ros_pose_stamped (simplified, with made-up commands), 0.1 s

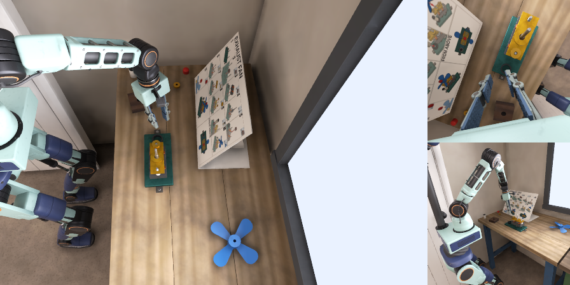R 521 41 142, 10 -10 -99, -80 -60 -2, 35. Base. Camera 568 -545 1058, 12 46 -88, 99 -11 8
pose: {position: {x: 0.5214, y: 0.0414, z: 0.1419}, orientation: {x: 0.891, y: -0.447, z: 0.066, w: 0.024}}
gripper: {position: 0.0350}
base: {forward: 0.0000, left: 0.0000, turn_left: 0.000}

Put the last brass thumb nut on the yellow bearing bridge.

pose: {position: {x: 0.5299, y: 0.0811, z: 0.1391}, orientation: {x: 0.919, y: -0.379, z: 0.107, w: 0.034}}
gripper: {position: 0.0601}
base: {forward: -0.0001, left: -0.0002, turn_left: 0.000}
